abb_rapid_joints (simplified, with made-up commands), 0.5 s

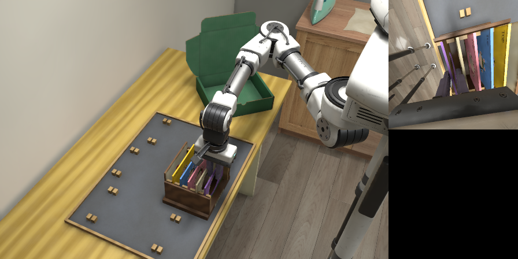R joints 42 98 -92 139 94 -83 1, 524 146 119, 0 -1 -100, 100 9 0, 15. Torso joints 676. Base. Camera 167 854 1052, 37 -62 -69, -85 -52 0
MoveAbsJ [41.6,98.2,-91.8,138.6,94.1,-83.3,1.3], v10, fine, tool0;
g_MoveTo 14.7;
Set_torso [675.6];
Set_base [0.0,0.0,0.0];

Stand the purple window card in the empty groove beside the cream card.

MoveAbsJ [42.3,99.8,-86.3,138.2,99.4,-85.8,0.6], v60, fine, tool0;
g_MoveTo 54.7;
